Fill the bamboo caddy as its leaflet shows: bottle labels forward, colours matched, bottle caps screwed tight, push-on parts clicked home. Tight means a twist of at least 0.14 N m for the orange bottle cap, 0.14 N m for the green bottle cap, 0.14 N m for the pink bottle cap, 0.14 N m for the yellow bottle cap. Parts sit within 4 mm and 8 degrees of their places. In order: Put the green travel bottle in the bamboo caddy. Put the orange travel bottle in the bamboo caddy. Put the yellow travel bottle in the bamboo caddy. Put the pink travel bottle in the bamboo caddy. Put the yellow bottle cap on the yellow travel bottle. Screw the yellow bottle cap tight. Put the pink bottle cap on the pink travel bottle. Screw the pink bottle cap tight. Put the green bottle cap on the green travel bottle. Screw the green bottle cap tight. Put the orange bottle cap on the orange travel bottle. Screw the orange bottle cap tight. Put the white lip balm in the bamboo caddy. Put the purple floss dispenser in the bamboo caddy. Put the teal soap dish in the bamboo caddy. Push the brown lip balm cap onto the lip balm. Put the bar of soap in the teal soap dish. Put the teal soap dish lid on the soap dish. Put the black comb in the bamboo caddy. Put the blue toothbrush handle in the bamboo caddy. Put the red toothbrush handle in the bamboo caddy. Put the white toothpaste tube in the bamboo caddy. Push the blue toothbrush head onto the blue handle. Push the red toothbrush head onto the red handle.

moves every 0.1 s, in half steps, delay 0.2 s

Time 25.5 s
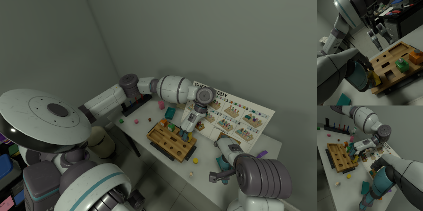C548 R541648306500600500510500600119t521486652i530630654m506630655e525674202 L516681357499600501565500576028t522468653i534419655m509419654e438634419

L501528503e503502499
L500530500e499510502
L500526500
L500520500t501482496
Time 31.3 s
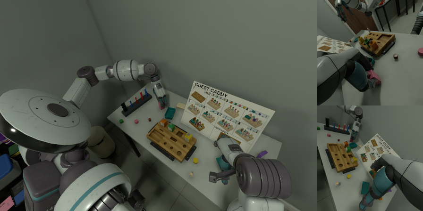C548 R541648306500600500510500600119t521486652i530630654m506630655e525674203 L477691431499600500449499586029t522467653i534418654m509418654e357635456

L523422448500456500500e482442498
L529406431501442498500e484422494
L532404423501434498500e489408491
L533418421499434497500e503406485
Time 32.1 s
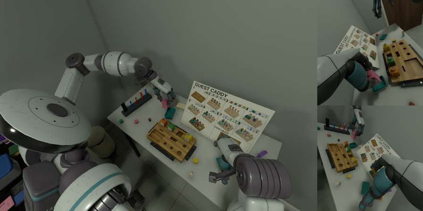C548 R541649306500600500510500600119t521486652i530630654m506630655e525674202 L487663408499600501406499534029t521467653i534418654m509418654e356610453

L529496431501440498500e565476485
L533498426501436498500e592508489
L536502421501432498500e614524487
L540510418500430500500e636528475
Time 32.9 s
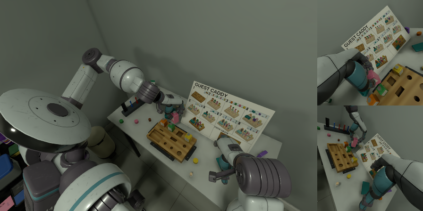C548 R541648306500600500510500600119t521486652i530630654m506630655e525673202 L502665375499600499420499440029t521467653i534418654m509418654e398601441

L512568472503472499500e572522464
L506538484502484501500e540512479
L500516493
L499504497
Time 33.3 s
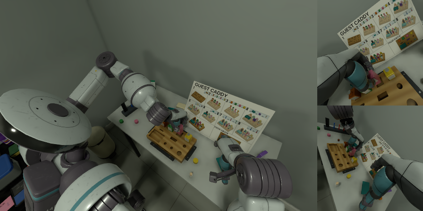C548 R541648306500600500510500600119t521486652i530630654m506630655e525673203 L505679368500600500436500424029t521467653i534418654m509418654e414606434

hold
hold
L500504500503500499500
L500510500
L500520500503500499500
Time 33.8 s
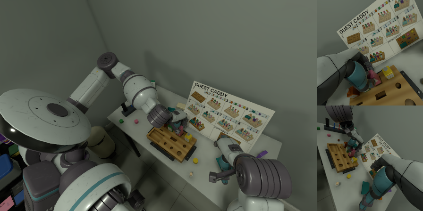C548 R541648306500600500510500600119t521486652i530630654m506630655e525674203 L505680368499600501436500423029t521467653i534418654m509418654e415606434

L500526500
L500532500
L500532500
L500528500e504512501
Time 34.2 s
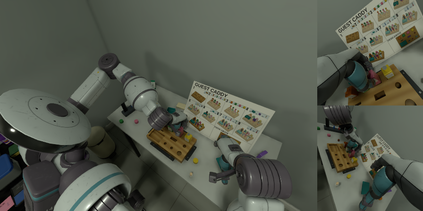C548 R541648306500600500510500600119t521486652i530630654m506630655e525674203 L505683368500600502436502423029t521467653i534418654m509418654e416608433

L498520499e503504499
L498510499
L500504500
hold
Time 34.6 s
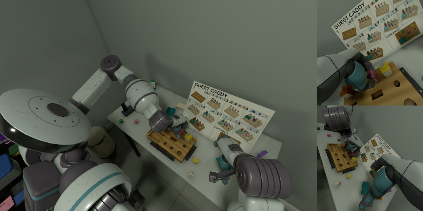C548 R541648306500600500510500600119t521486652i530630654m506630655e525674203 L505689368500600502436502423028t521467653i534418654m509418654e417611434

hold
R508496488 L500502500t501488498i499507499m500507498
R517492471 L500500500t500496499i500502499m500502499
R535484444e487508487 Lt500501500i500499500m500499500
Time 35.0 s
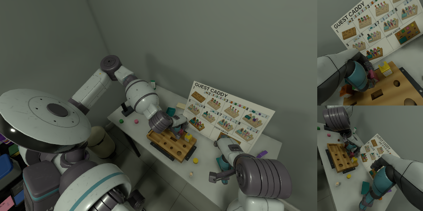C548 R541648305500600500510500600119t521486652i530630654m506630655e525674203 L505689368500600502436502423029t521467653i534418654m509418654e417611434

R549478419e482498476
R555472407e478486464 Li500499500m500499500
R553474410e478478461 L500498500t500501500i500499500m500499500
R541480431e483476467 L500488500t500503500i500497500m500497500
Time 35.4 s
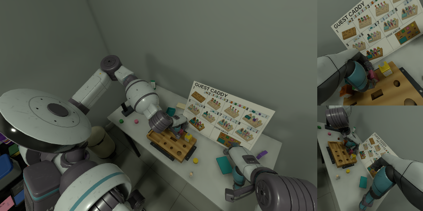C548 R550644291500600501510499600119t521486652i530630654m506630655e522675198 L505689368500600502436502423032t521469653i534416654m509416654e417611434

R527486456e492482483 L501474498t500507500i500493500m500492500
R513494480 L503454492t500507500i500492500m500492500
L507438483
R500500500 L521438454e529460467
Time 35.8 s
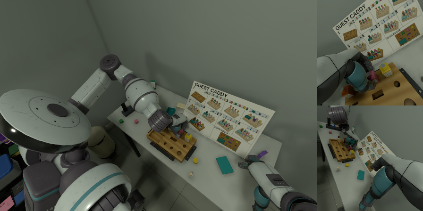C548 R556641281500600501510499600119t521486652i530630654m506630655e519673194 L506684368500600502436502423045t521475653i534410654m509409655e416608433

L534452424
L546474398500502500500
L550498389499502502500e587500423
L545532396e584512424
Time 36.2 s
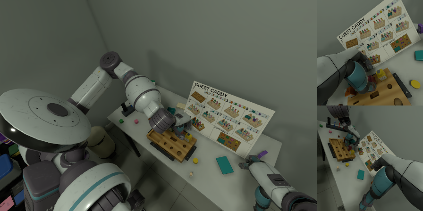C548 R556641281500600500510500600119t521486652i530630654m506630655e519672194 L512674354500600502436502423049t521477653i534407654m509407655e426602424

Re500498500 L539560408e581556436
Re500500500 L534584424498500499500e571594451
L529592435e559612462
L521574454e540600472
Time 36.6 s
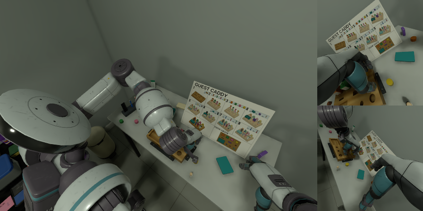C548 R556641280500600500510500600119t521486652i530630654m506630655e519672194 L520684334499600502435500424049t521477653i534407654m509407655e443612410

L513548470
L506520487
hold
hold
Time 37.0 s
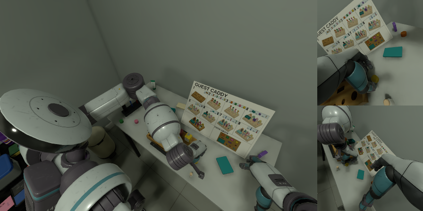C548 R557641281500600500510500600119t521486652i530630654m506630655e519672194 L523695328499600501435500424049t521477653i534407654m509407655e449626405

hold
L502514501t500498500i500502500m500502500
L500526500498500499500t500495500i500505500m500505500e499540504
L500534500m500505500e499564504
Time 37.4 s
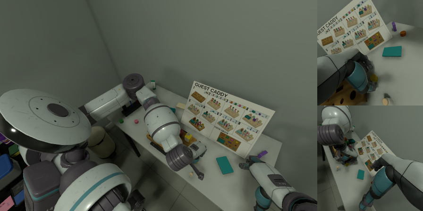C548 R556641281500600500510500600119t521486652i530630654m506630655e519672194 L523696328500600501435501424048t521476653i534408654m509407654e449627405

L500532500t500496500i500505500m500505500e499556504
L500522500t500496500i500505500m500505500
Li500505500m500505500
Lt500496500i500505500m500505500
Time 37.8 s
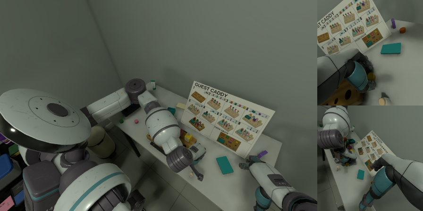C548 R556641281500600500510500600119t521486652i530630654m506630655e519672194 L523703328500600500435500424036t521471653i534414654m509414655e449637406

L500500500t500496500i500505500m500505500
Lt500496500i500505500m500505500
Lt500496500i500505500m500505500
Lt500496500i500505500m500505500
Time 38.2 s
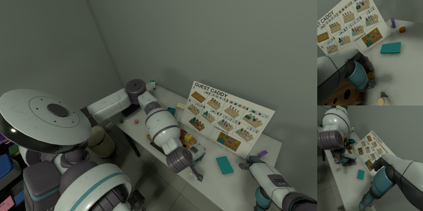C548 R556641281500600500510500600119t521486652i530630654m506630655e519672194 L523702328500600500435500424025t521467653i534421655m509421655e449637406

Lt500501500i500505500m500501500
Lt500501500i499503500
Lt500493498i499502499m500503498
Lt501487497i499503499m500506498
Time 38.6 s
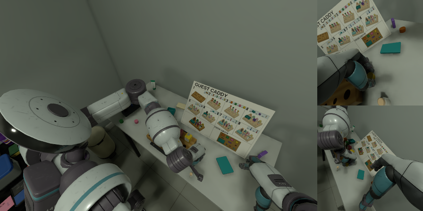C548 R556641281500600500510500600119t521486652i530630654m506630655e519672194 L523702328500600500435500424022t521467653i534425655m509423655e449637406

L500498500t501491498i500501499m500504499
L499482504500496500500t501491499i499503499m500504499
L498460511500492500500t501490498i499504499m500505498e498460499
L496424524500482500500m499506498e495440504
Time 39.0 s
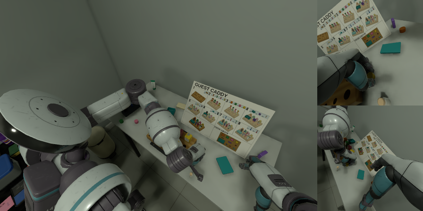C548 R556641281500600500510500600119t521486652i530630654m506630655e519672194 L523702328500600500435500424020t522464653i534424655m509423655e449637406

L492394538500472500500t500489497i499506498e490426508
L489388553499462502500e481394507
Re498496499 L487394566501452503500t500486496i499507498m500507497e474364499
L483430587501436503500e470384502
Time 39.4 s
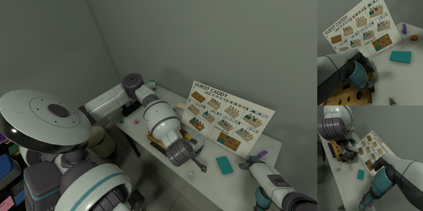C548 R557641281500600500510500600119t521486652i530630654m506630655e519672194 L522683335500600500451500413019t522464653i533425654m508424655e447621407

L479474601501424503500e474422502
L482504596502430501500e481460507
L490512573502448501500e491488506
L493512539501472503500e497502505
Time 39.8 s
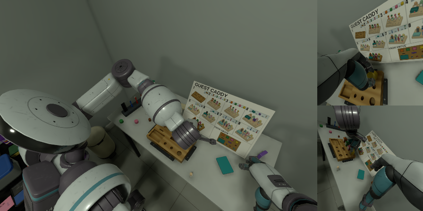C548 R556641280500600500510500600119t521486652i530630654m506630655e519672194 L518674351500600500490500400018t522463653i534425655m509424655e442605408

L497506515501488503500
hold
hold
L500504500
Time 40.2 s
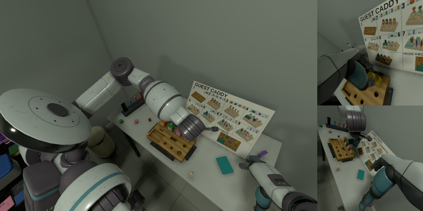C548 R556641281500600500510500600119t521486652i530630654m506630655e519672194 L517676358500600500509500400018t522463653i534425655m509424655e441603409

L500510500
L498516499
L498520499
L500516500
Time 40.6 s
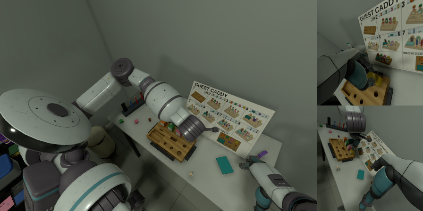C548 R556641281500600500510500600119t521486652i530630654m506630655e519672194 L517678358499600500509500400018t522463653i534425655m509424655e441604409

L500512500
L500506500
L500504500500504500500
L502502501500520500500
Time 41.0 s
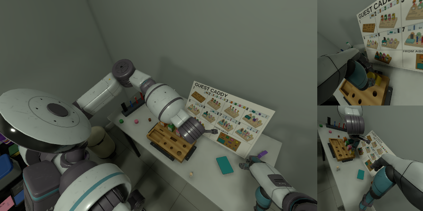C548 R556641281500600500510500600119t521486652i530630654m506630655e519672194 L517680358499600500509500400018t522463653i534425655m509424654e442606409

L502502501500540500500
L499504502500566500500
L499504502500588500500
L499504502498600499500e432514573
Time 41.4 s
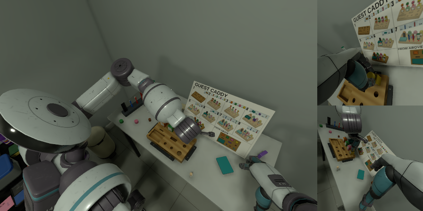C548 R556641281500600500510500600119t521486652i530630654m506630655e519672194 L517680358499600501483500402018t522463653i534425655m509424654e438605413

L499504502498602499500e424532582
L499504502498600499500t499486496m500507497
L499504502498600499500e416534576
L499504502497600498500
